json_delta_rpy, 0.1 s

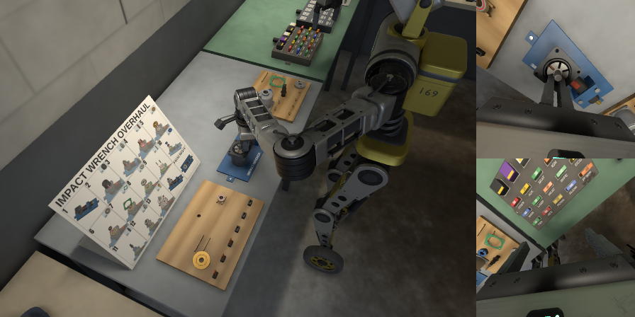R 330 -431 189, 0 0 -100, -50 -87 0, 110. L 396 280 90, 0 0 -100, 50 -87 0, 8. Base. Camera 131 927 911, 25 -56 -79, -91 -41 0

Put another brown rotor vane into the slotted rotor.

{"left": {"position": {"x": 0.0, "y": 0.0, "z": 8.0}, "grip": 0.15}}
